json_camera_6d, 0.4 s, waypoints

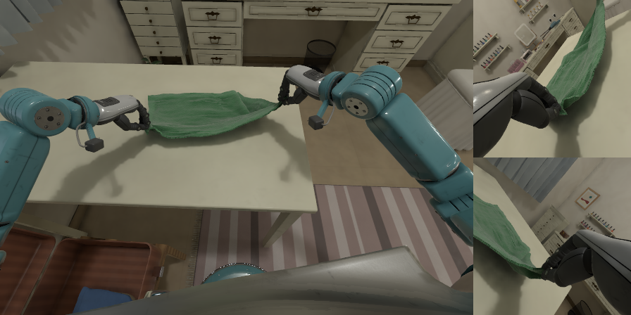R 128 -160 531, -21 19 96, -46 -88 7, 0, tips 15 38 125, 21 50 126, 4 47 124. L -257 -82 538, 8 38 92, -46 83 -31, 0, tips 16 -49 120, 21 -54 124, 5 -52 123. Base. Head -10 58. Camera 1279, 0 -53 -85
{"right": {"position": [0.128, -0.160, 0.531], "rotation": [-0.861, 0.430, -0.270, -0.464, -0.882, 0.075], "gripper": 0.000, "thumb": [0.015, 0.038, 0.125], "index": [0.021, 0.050, 0.126], "middle": [0.004, 0.047, 0.124]}, "left": {"position": [-0.257, -0.082, 0.538], "rotation": [0.884, 0.400, -0.242, -0.461, 0.833, -0.306], "gripper": 0.000, "thumb": [0.016, -0.049, 0.120], "index": [0.021, -0.054, 0.124], "middle": [0.005, -0.052, 0.123]}, "base": [0.000, 0.000, 0.000], "head": [-0.173, 1.012]}

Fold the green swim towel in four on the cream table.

{"right": {"position": [0.124, -0.170, 0.508], "rotation": [-0.857, 0.438, -0.272, -0.465, -0.884, 0.041], "gripper": 0.000, "thumb": [0.020, 0.078, 0.102], "index": [0.018, 0.022, 0.110], "middle": [0.005, 0.036, 0.117]}, "left": {"position": [-0.260, -0.098, 0.504], "rotation": [0.909, 0.361, -0.209, -0.404, 0.888, -0.218], "gripper": 0.000, "thumb": [0.020, -0.075, 0.105], "index": [0.019, -0.031, 0.112], "middle": [0.005, -0.044, 0.119]}, "base": [0.000, 0.000, 0.000], "head": [-0.173, 1.011]}
